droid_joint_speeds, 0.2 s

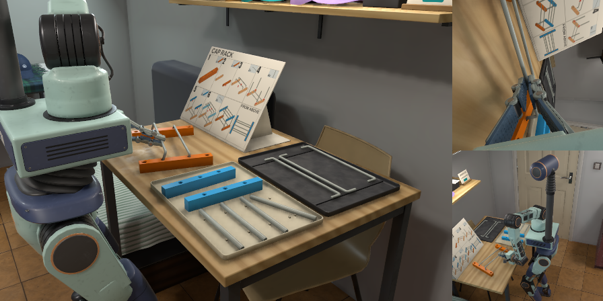R joints -74 66 9 122 -80 75 97, 304 219 57, 84 -39 -37, 36 -11 93, 6. Torso joints 398. Base. Camera -189 -873 498, 52 77 -37, 83 -56 0

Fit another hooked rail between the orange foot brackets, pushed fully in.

[-0.05, 0.07, -0.01, -0.06, 0.05, 0.08, 0.04, 1.00, 0.000, 0.000, 0.000, 0.00]
